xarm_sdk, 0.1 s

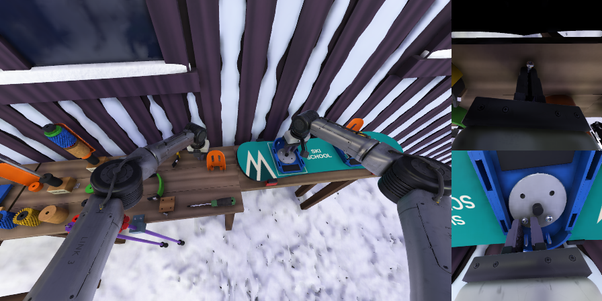R 627 -359 70, 0 2 -100, -9 100 2, 17. L 665 73 12, 0 0 -100, -19 -98 0, 3. Base. Head -6 55. Camera 232 -8 661, 57 -6 -82, -11 -99 0
right.set_servo_cartesian([627.5, -358.9, 69.7, 179.0, 0.2, -174.9])
right.set_gripper_position(150)
left.set_servo_cartesian([665.0, 73.1, 12.2, 179.7, -0.1, -10.7])
left.set_gripper_position(29)
base.move(0.0, 0.0, 0.0)
head.move(-6.1, 55.0)

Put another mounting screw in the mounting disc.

right.set_servo_cartesian([627.5, -358.9, 80.7, 179.0, 0.1, -174.9])
left.set_servo_cartesian([665.0, 73.1, 17.2, 179.7, -0.2, -10.8])
left.set_gripper_position(0)
